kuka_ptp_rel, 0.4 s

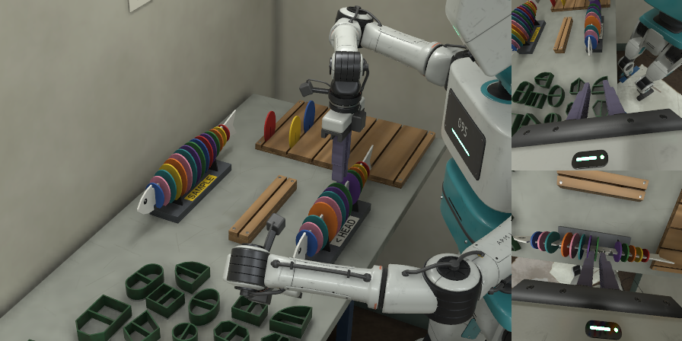R joints 96 51 -82 129 -79 97 -67, 338 -182 1012, 0 0 -100, -56 -83 0, 12. L joints 87 38 -85 57 131 -95 -93, 522 171 1013, -29 -64 -71, -91 42 0, 30. Torso joints 380. Base. Camera 707 1312 2007, -10 -83 -54, -99 12 0

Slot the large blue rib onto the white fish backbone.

R: PTP_REL {A1 2.09, A2 15.34, A3 3.65, A4 0.01, A5 3.73, A6 5.42, A7 0.10}
R: GRIP(20.3)
